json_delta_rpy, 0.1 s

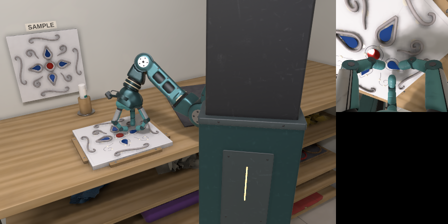R 128 399 29, 0 0 -100, 71 -70 0, 33, tips 0 -25 137, 22 12 137, -21 12 137. Base. Camera -808 30 538, 89 22 -41, 22 -97 -4

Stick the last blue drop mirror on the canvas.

{"arm": {"position": {"x": -3.4, "y": 3.8, "z": -1.0}, "grip": 0.14}}
